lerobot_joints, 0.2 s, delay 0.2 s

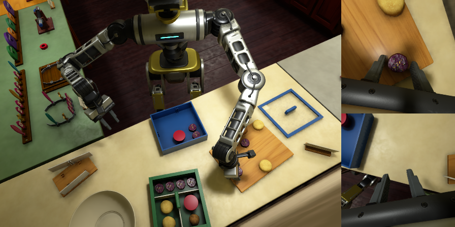R joints 24 65 -16 123 -101 91 -10, 388 -276 158, 22 26 -94, 77 -64 0, 36. L joints 75 20 -91 51 -118 86 117, 585 250 32, 6 39 -92, 99 -15 0, 52. Torso joints 417. Base. Camera 854 44 940, -54 -7 -84, 1 100 -9
{"right_j1.pos": 23.8, "right_j2.pos": 64.7, "right_j3.pos": -15.9, "right_j4.pos": 123.5, "right_j5.pos": -101.1, "right_j6.pos": 90.7, "right_j7.pos": -10.0, "right_grip.pos": 33, "left_j1.pos": 74.8, "left_j2.pos": 19.6, "left_j3.pos": -91.1, "left_j4.pos": 51.1, "left_j5.pos": -118.3, "left_j6.pos": 86.3, "left_j7.pos": 117.2, "left_grip.pos": 47, "t1.pos": 417.3, "forward.pos": 0.0, "left.pos": 0.0, "turn_left.pos": 0.0}

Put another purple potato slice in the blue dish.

{"right_j1.pos": 23.7, "right_j2.pos": 64.7, "right_j3.pos": -15.9, "right_j4.pos": 123.6, "right_j5.pos": -101.0, "right_j6.pos": 90.7, "right_j7.pos": -9.9, "right_grip.pos": 33, "left_j1.pos": 76.2, "left_j2.pos": 21.2, "left_j3.pos": -90.8, "left_j4.pos": 54.5, "left_j5.pos": -118.0, "left_j6.pos": 88.0, "left_j7.pos": 117.2, "left_grip.pos": 30, "t1.pos": 417.4, "forward.pos": 0.3, "left.pos": 0.0, "turn_left.pos": 0.0}
